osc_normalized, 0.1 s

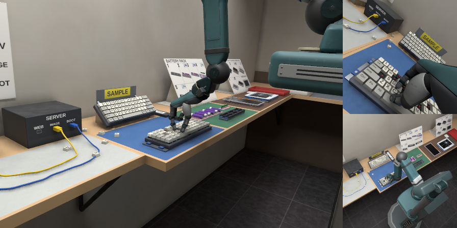R 447 72 871, 0 8 -100, 100 3 0, 7, tips 15 31 124, 16 62 125, 7 44 72. Camera -23 775 1138, 56 -79 -25, -80 -59 6

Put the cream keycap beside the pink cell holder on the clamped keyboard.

[0.000, 0.000, 0.000, 0.000, 0.000, 0.000, 0.80, 0.000, 0.000, 0.000, -0.006, 0.004, 0.000, 0.000, 0.003, 0.011]
